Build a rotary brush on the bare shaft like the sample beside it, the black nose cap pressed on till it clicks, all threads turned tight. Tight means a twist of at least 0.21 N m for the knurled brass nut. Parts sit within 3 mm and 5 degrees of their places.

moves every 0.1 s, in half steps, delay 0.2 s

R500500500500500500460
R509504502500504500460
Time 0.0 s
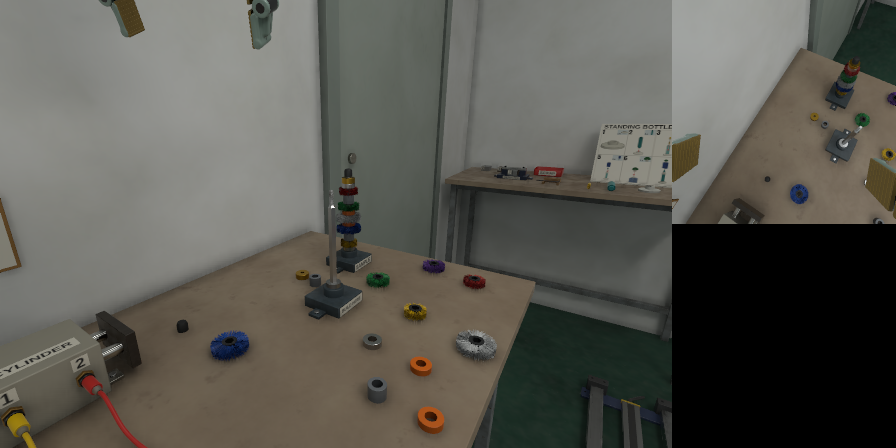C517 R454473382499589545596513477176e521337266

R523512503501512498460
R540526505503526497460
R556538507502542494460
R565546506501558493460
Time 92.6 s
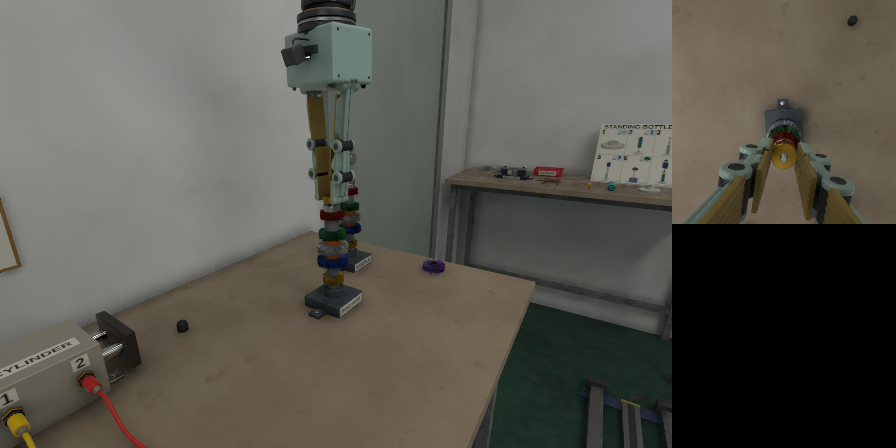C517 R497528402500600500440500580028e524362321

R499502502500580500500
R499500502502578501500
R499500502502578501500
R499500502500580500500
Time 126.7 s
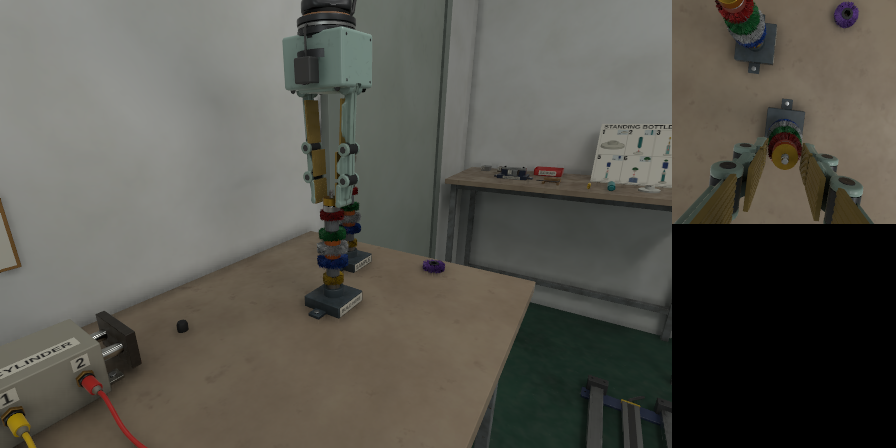C517 R497529402500600500584500445040e523363322

R500500500500422500500
R500500500500444500500
R500500500500476500500
hold
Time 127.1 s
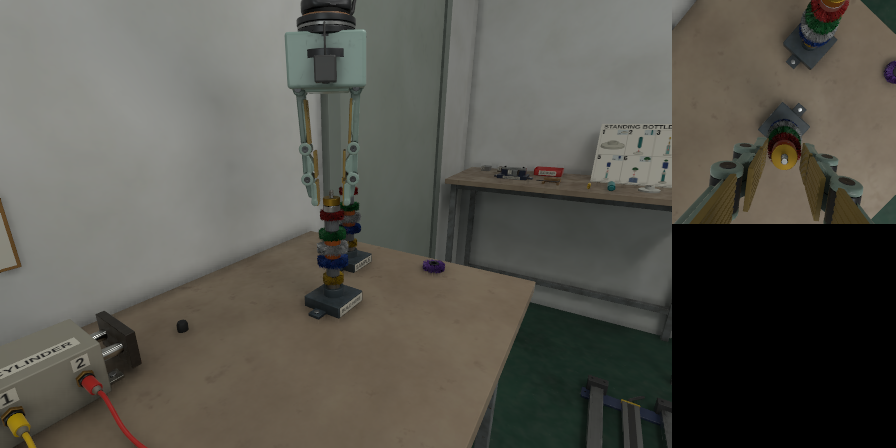C517 R497529402500600500600500501040e523363321

R500500500500502500460
R500500500
hold
hold
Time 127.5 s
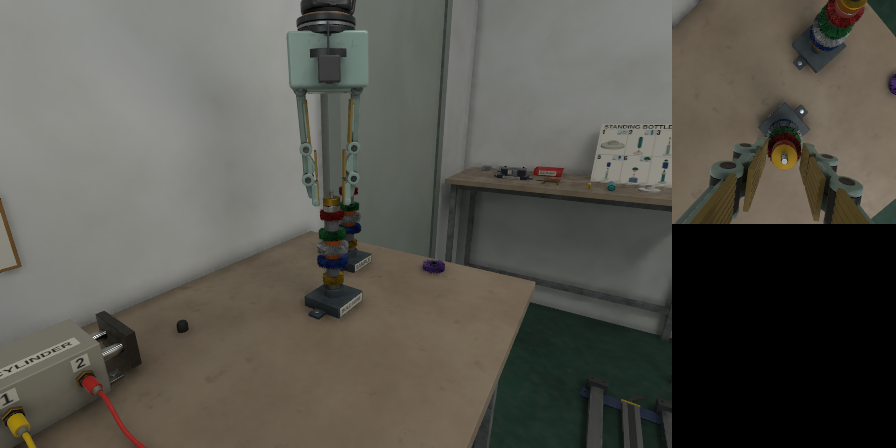C517 R497529402500600500600500506040e523363321

hold
hold
hold
R498500499502520501500
R498500499502552501500
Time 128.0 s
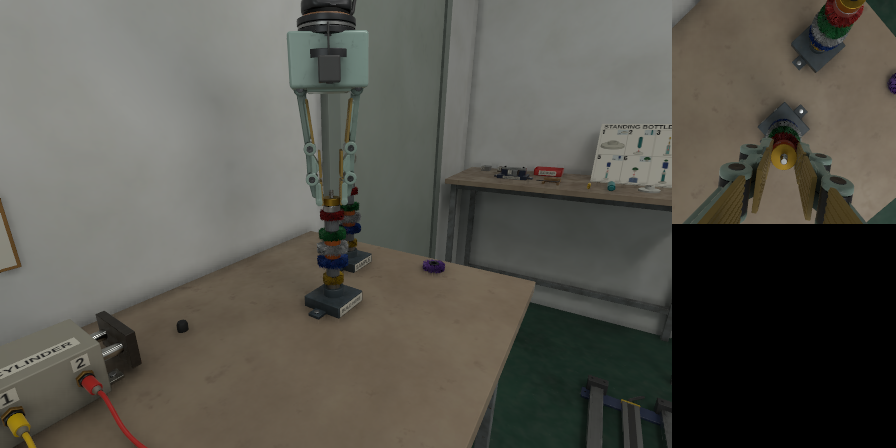C517 R497529402500600500600500506028e523363321

R498500499500574500500
R497500500499580502500
R497500500499580502500
R497500500499578502500
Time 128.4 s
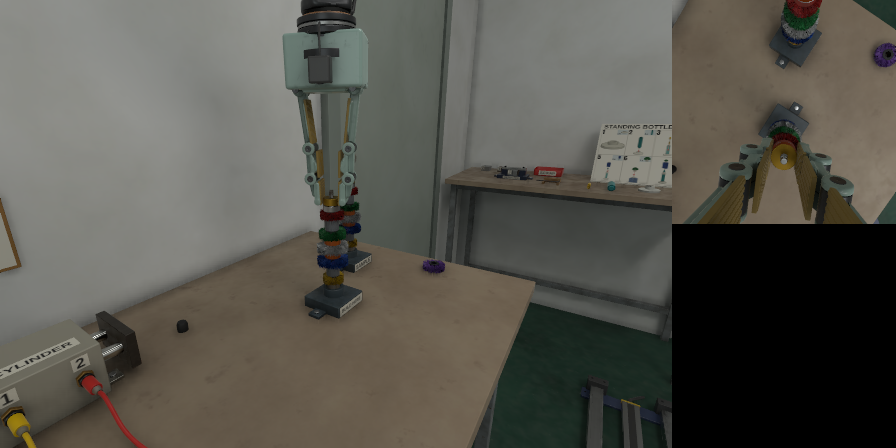C517 R497529402501600500596500472028e523363321

R497500500500578500500
R497500500500578500500
R497500500502580501500
R497500500500580503500
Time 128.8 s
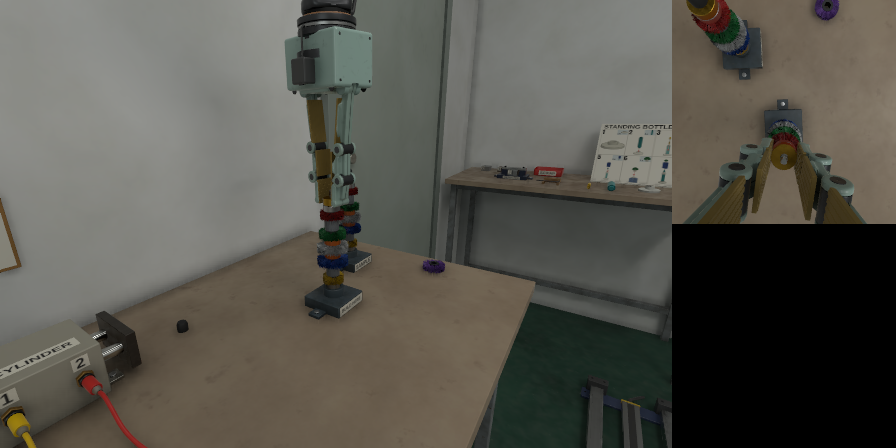C517 R497529402500600500569500428028e523363321

R497498500500578503500
R497498500502578501500
R497498500500580500500
R496498502502580501500
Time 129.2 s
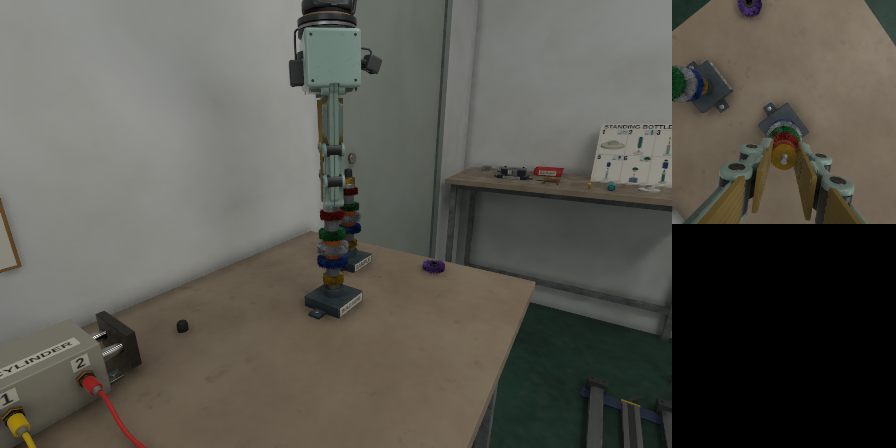C517 R497529402500600500508500400028e523363321

R496498502502578501500
R496498502502580501500
R496498502502580501500
R497498503502578501500
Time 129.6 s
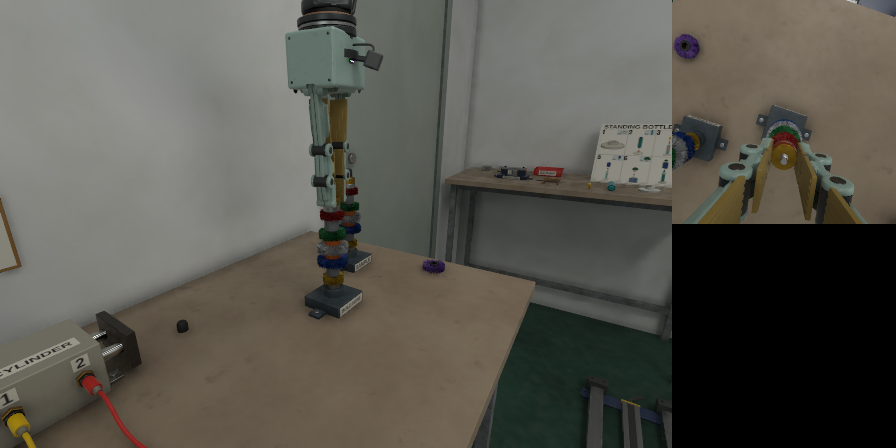C517 R497529402500600500456500410028e523363321

R497498503502578501500
R497498503502580501500
R497498503502580501500
R497498503502578501500
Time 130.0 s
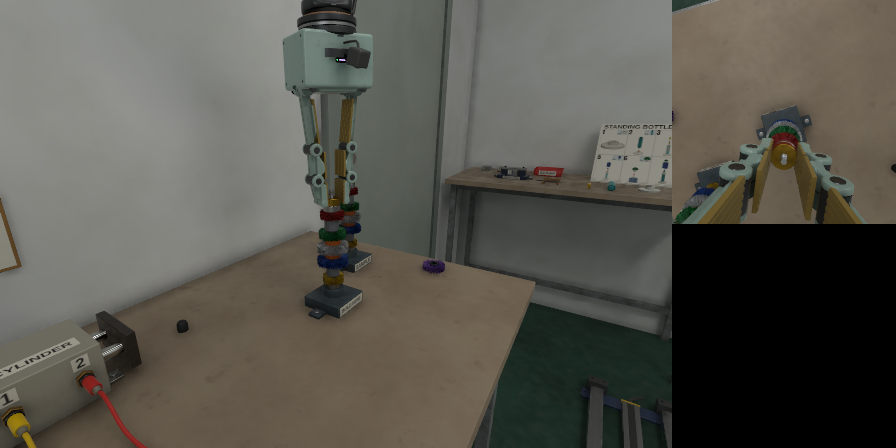C517 R497529402500600500409500458028e523363321

R497498503502578501500
R497498503502580501500
R499498502502580501500
R499498502502578501500
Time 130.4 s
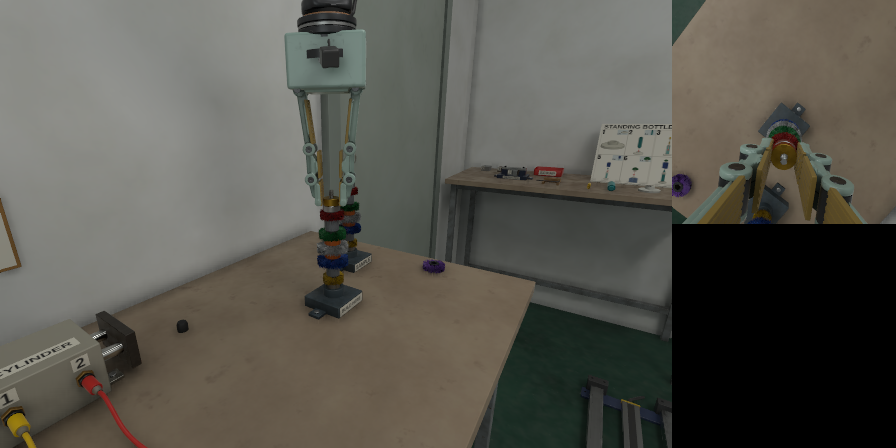C517 R497529402500600500401500517028e523363321

R499498502500578500500
R499498502500578500500
R499498502500578500500
R499498502500578500500
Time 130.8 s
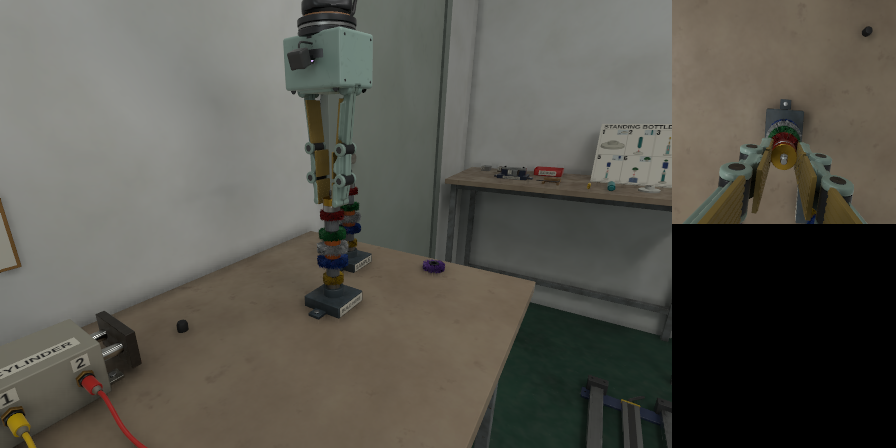C517 R497530402500600500429500570028e523363322

R499498502500578500500
R499498502500578500500
R499498502500578500500
R499498502500578500500
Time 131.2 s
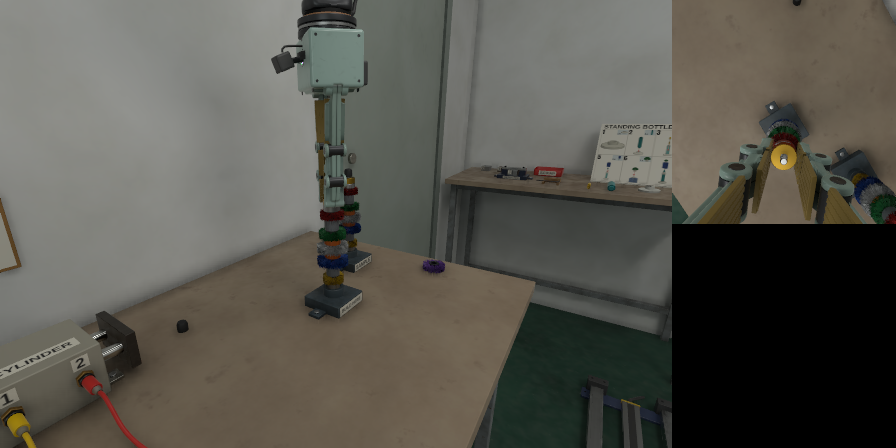C517 R497530402500600500482500598028e523363322

R500498500500578500500
R500498500500580500500
R501498498501580498500
R500498500500578500500
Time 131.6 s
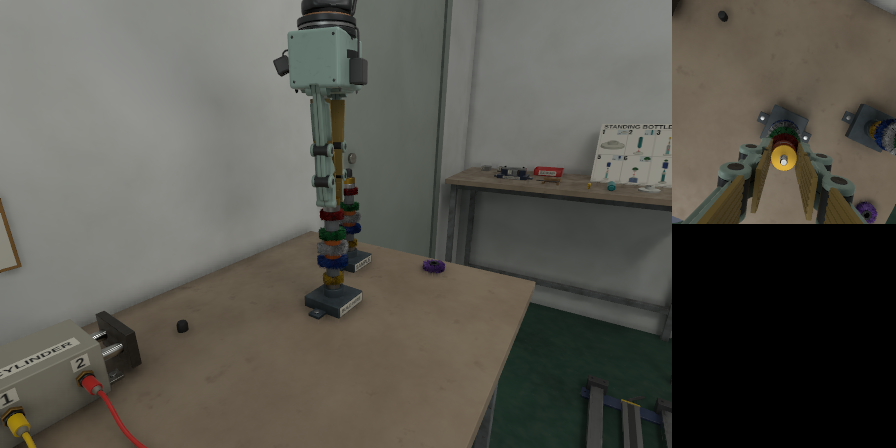C517 R497529402500600500533500594029e523363322

R500498500500554500500
hold
hold
R500500500500502500500
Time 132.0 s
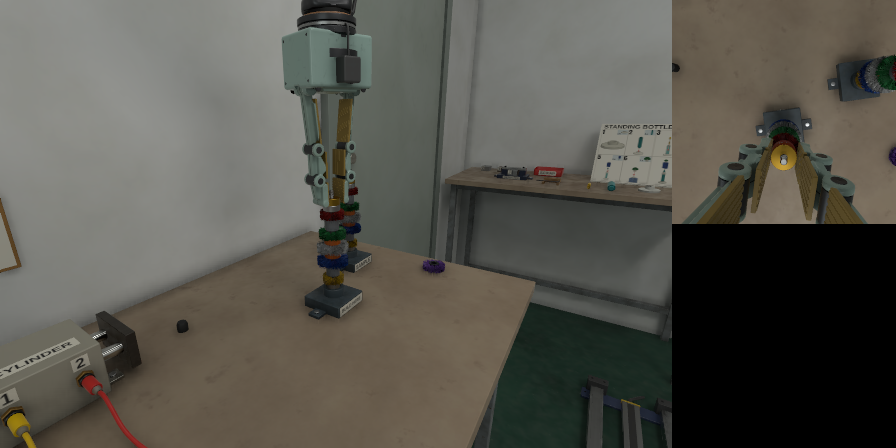C517 R497529402500600500580500559029e523363321

R500500500500502500517
hold
hold
hold
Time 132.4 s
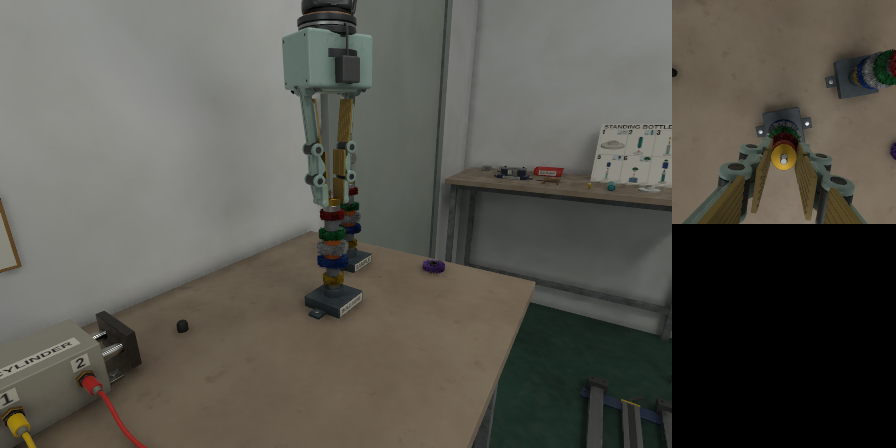C517 R497529402500600500581500558031e523363321

hold
hold
R488498511
R475496524502498501500
R451504532504494508500
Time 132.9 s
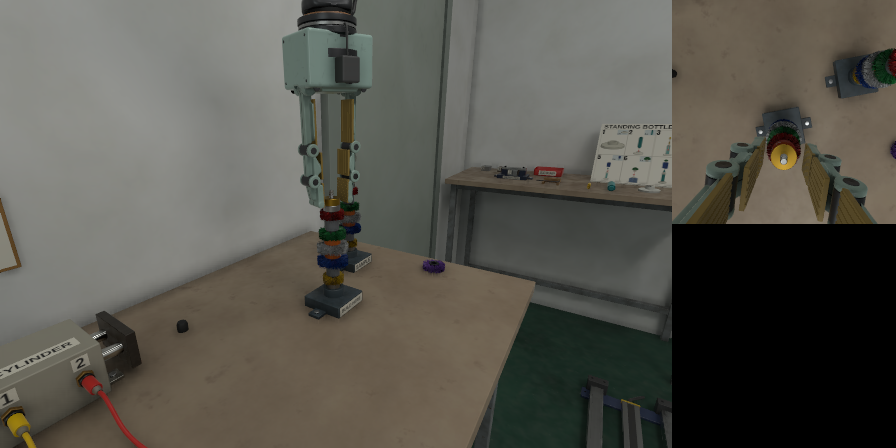C517 R497529402500600500582500557046e523363321

R429516533509490518488
R416534517514486524500
R417546497517482527500
R432542485517484527500
